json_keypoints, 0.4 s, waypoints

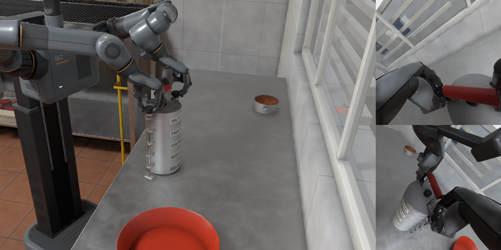R 580 -115 265, 0 0 -100, 73 69 0, 20, tips 17 29 123, 25 65 124, 6 65 124, -13 40 64. L 582 33 266, 0 1 -100, -77 -63 0, 22, tips 17 -27 123, 25 -65 124, 6 -66 124, -13 -40 66. Base. Camera 1217 -934 764, -45 75 -47, 85 53 3
{"right": {"points": [580.3, -115.5, 385.0, 565.3, -128.9, 265.0, 594.1, -101.6, 265.0], "thumb": [16.9, 28.7, 123.1], "index": [25.2, 64.9, 123.9], "middle": [5.6, 65.0, 124.0], "ring": [-13.2, 40.4, 64.4]}, "left": {"points": [582.0, 32.3, 385.8, 565.5, 20.0, 265.7, 598.0, 46.5, 265.9], "thumb": [16.6, -27.1, 123.0], "index": [25.2, -65.4, 124.3], "middle": [5.6, -65.6, 124.2], "ring": [-13.1, -40.4, 66.4]}, "base": [0.0, 0.0, 0.000]}

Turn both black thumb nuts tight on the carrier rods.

{"right": {"points": [581.5, -115.2, 385.7, 570.9, -121.3, 265.7, 591.0, -108.2, 265.6], "thumb": [19.5, 53.1, 115.0], "index": [24.2, 53.9, 120.8], "middle": [5.6, 53.0, 120.0], "ring": [-13.2, 40.4, 59.8]}, "left": {"points": [581.3, 32.5, 385.4, 569.3, 31.0, 265.4, 592.8, 34.5, 265.4], "thumb": [18.9, -53.0, 113.8], "index": [24.1, -51.4, 120.1], "middle": [5.6, -52.2, 118.9], "ring": [-13.2, -40.4, 61.1]}}
